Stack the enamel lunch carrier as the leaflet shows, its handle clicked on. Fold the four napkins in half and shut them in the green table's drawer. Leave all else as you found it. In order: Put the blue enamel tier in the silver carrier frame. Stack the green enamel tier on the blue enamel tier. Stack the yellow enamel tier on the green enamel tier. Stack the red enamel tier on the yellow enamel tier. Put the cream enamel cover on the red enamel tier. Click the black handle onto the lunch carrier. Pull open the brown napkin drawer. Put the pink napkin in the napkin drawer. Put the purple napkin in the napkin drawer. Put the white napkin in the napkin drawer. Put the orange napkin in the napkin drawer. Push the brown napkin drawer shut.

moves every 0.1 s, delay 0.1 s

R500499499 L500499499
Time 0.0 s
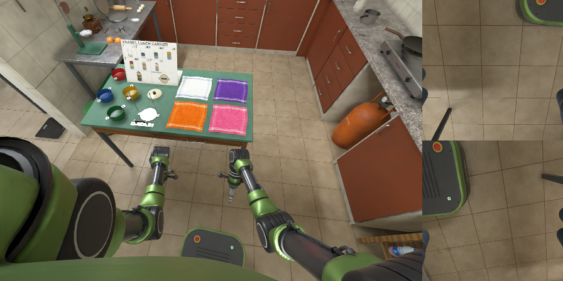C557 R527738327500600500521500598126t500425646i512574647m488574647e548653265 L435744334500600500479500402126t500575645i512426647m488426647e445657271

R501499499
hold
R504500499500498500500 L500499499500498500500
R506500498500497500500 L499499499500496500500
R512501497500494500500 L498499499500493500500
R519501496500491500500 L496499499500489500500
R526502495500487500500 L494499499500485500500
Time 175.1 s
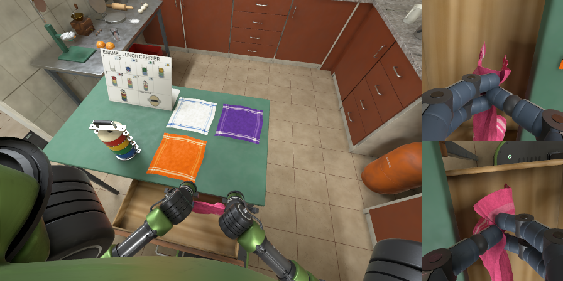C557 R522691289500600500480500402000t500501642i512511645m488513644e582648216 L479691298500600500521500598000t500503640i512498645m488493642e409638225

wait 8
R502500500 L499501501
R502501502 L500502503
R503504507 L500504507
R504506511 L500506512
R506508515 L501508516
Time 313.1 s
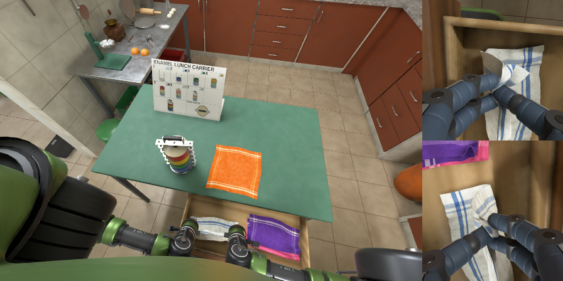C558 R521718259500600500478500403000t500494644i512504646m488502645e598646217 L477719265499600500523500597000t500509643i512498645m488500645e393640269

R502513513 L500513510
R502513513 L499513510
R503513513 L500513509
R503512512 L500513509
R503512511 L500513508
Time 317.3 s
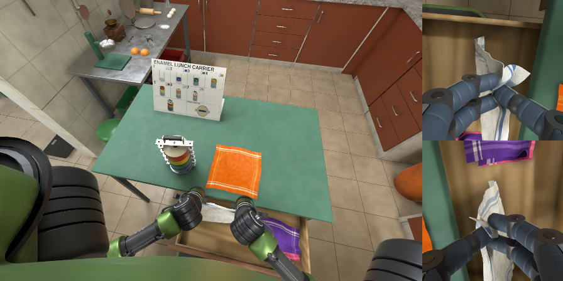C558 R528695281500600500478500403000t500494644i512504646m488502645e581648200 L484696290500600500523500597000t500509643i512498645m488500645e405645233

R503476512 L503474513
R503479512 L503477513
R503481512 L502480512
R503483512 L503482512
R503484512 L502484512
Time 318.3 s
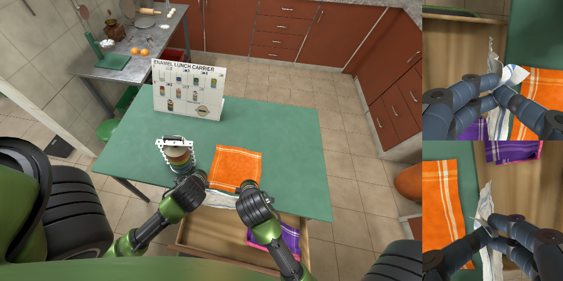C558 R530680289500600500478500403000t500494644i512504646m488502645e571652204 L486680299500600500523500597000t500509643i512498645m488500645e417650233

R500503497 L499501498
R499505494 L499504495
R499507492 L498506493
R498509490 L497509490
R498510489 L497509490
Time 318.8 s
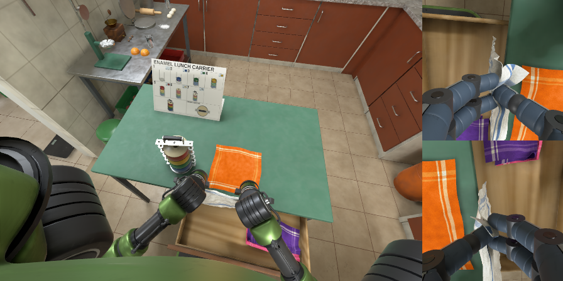C558 R529682288500600500478500403000t500494644i512504646m488502645e574651203 L486681298500600500523500597000t500509643i512498645m488500645e414649233

R498511489 L497510489
R498511488 L497511489
R498513488 L497512488
R498514486 L497514487
R497515485 L497515486
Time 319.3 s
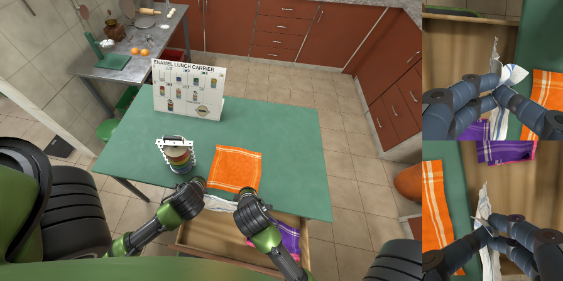C558 R528686283500600500478500403000t500494644i512504646m488502645e579649201 L485686293500600500523500597000t500509643i512498645m488500645e408647233

R497515485 L497515485
R497516485 L496516484
R497517485 L496516484
R497517484 L496516484
R497516484 L496516485
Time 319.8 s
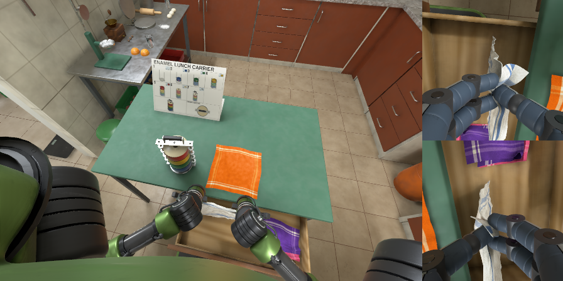C558 R527692277500600501478501403000t500494644i512504646m488502645e586647201 L484692287500600500523500597000t500509643i512498645m488500645e401644236

R497516484 L496516485
R498516484 L496516484
R498517484 L497516484
R498517484 L496516484
R497516485 L496517484
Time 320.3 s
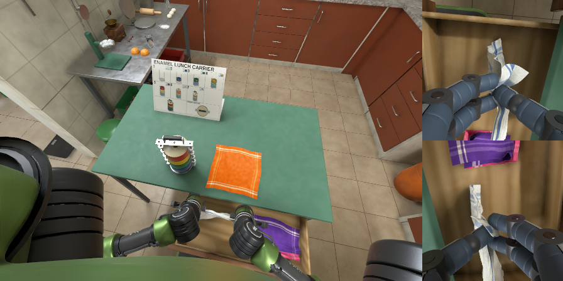C558 R526699271500600500478500403000t500494644i512504646m488502645e593645204 L482698281500600500523500597000t500509643i512498645m488500645e395641242

R497516484 L496516484
R497517484 L496517485
R497517484 L496516485
R497517484 L496517485
R497516484 L496516484
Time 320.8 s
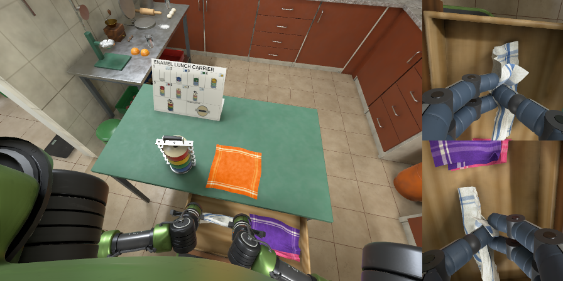C558 R524705265500600501478501403000t500494644i512504646m488502645e598644210 L481705275500600500523500597000t500509643i512498645m488500645e391640252

R498516484 L496516484
R498516484 L496516484
R497516484 L496516484
R497517484 L496516484
R497516485 L496516484
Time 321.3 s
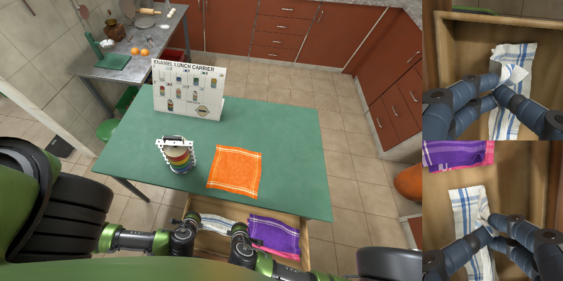C558 R523711258500600501477500403000t500494644i512504646m488502645e601644218 L479711268500600500523500597000t500509643i512498645m488500645e392640264

R497516485 L496516485
R498516486 L497516487
R498515488 L497516489
R499514492 L498514492
R499513495 L498513494
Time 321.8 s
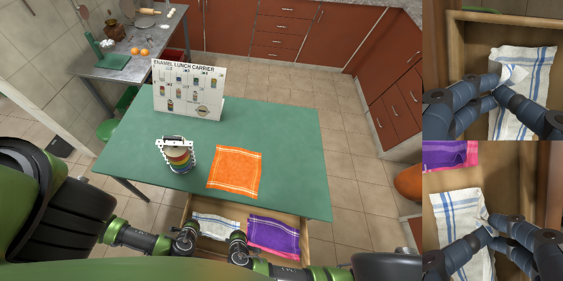C558 R521718253500600500478500403000t500494644i512504646m488502645e601645225 L478718263500600500523500597000t500509643i512498645m488500645e395641272

R500512497 L499512497
R500511498 L499511498
R501509499 L500508499
R500506499 L499506500
hold
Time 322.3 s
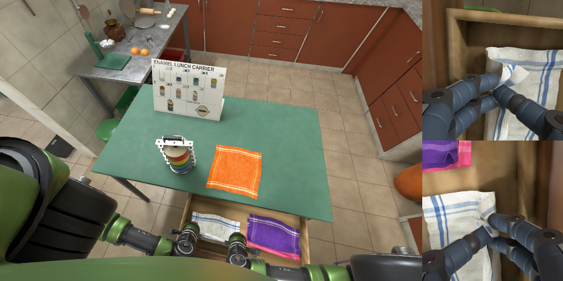C558 R521722252500600500478500403000t500494644i512504646m488502645e600645225 L478722262499600500523500597000t500509643i512498645m488500645e397642273

R500502499
hold
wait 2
R500501500
R500502501 L500502501
R500504502 L499504502
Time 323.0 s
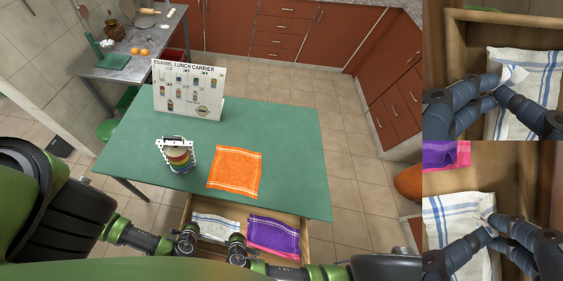C558 R521723252500600500478500403000t500494644i512504646m488502645e600645225 L478723262499600500523500597000t500509643i512498645m488500645e397642273

R501507503 L499506504
R501509504 L499508505
R501510506 L499509507
R500510507 L500509507
R500509508 L499509508
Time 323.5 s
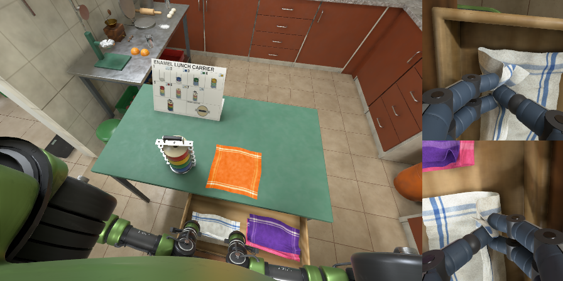C558 R521726254500600500477500403000t500494644i512504646m488502645e599646223 L478725264499600500523500597000t500509643i512498645m488500645e396642269

R501509508 L499509508
R501509508 L499509508
R501509508 L500509508
R501509509 L500509508
R502509509 L500509509
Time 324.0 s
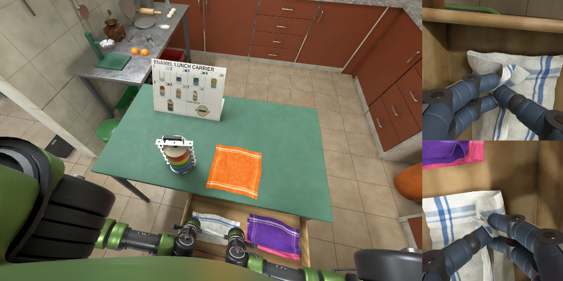C558 R521729258500600500477500403000t500494644i512504646m488502645e596647219 L478729268499600500523500597000t500509643i512498645m488500645e395642263

R501509508 L500508508
R501508508 L500508508
R501508508 L500508507
R501508508 L500508507
R502508507 L500508507
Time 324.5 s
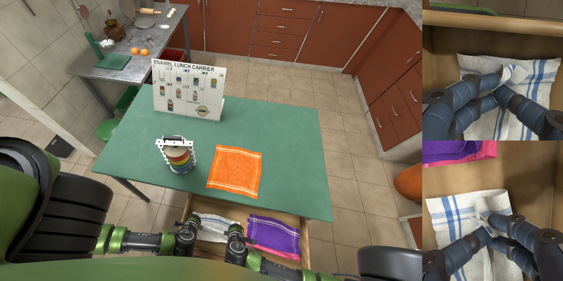C558 R522732261500600500478500403000t500494644i512504646m488502645e594647216 L478732271499600500523500597000t500509643i512498645m488500645e396643257

R502508506 L500508507
R501507506 L500507506
R501506504 L500505504
R501504503 L500504503
hold
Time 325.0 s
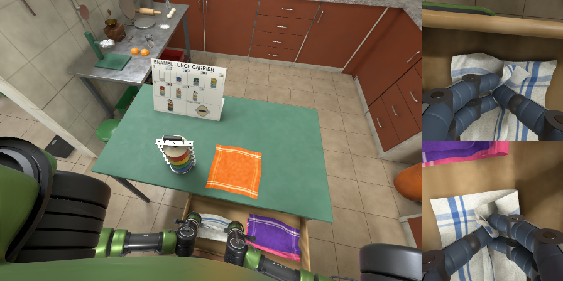C558 R522735264500600500478500403000t500494644i512504646m488502645e592648214 L479735273500600500523500597000t500509643i512498645m488500645e397644254

hold
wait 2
R500500499499500500500 L499499499
R500498498498500500500 L499497498498500500500
R500495496496500501500 L498494497496500501500
R500491495494500501500 L498491496494500501500
